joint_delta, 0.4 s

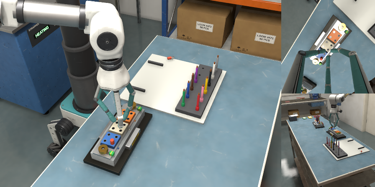R joints 47 67 -66 101 70 -77 24, 504 -442 104, 0 0 -100, 98 18 0, 20, tips 0 -16 200, 14 8 200, -15 8 199. Torso joints 511. Base. Camera 868 -935 754, -37 64 -67, 89 46 -5

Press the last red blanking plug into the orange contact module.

R500416467596430450749499t500500500i500500500m501499500 B500500500
